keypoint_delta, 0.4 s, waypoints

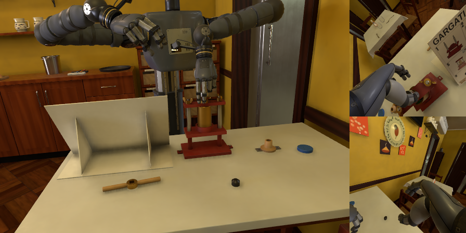R -57 31 704, 58 81 1, 48 -34 -81, 59, tips 15 10 124, 24 84 125, 6 84 125, -10 40 66, -22 39 60. L 86 223 868, 1 97 24, 7 -24 97, 48, tips 25 -18 124, 24 -81 125, 6 -81 126, -10 -40 66, -21 -39 60. Camera 465, -2 33 95, 100 6 0

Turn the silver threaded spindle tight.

R503500500502498497498501505t500500500i500500500m500500500r500500500l500500500 L514502517500497509499502489t489509501i500500500m500500500r500500500l500500500
